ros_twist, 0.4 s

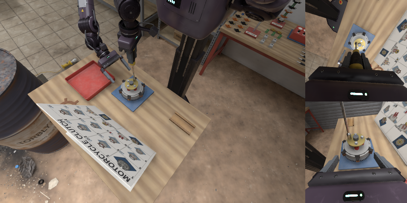R 337 -178 936, 1 84 -54, 100 -1 0, 110. L 316 -89 1104, 0 -1 -100, 93 37 0, 29. Base. Camera 611 255 1539, -38 -28 -88, -65 76 4

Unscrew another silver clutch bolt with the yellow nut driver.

right_twist: {linear: {x: 0.000, y: 0.000, z: 0.000}, angular: {x: 0.00, y: 0.00, z: 0.00}}
right_gripper: {position: 0.110}
left_twist: {linear: {x: -0.004, y: -0.004, z: 0.001}, angular: {x: 0.01, y: 0.01, z: 2.11}}
left_gripper: {position: 0.000}
cmd_vel: {linear: {x: 0.000, y: 0.000}, angular: {z: 0.000}}
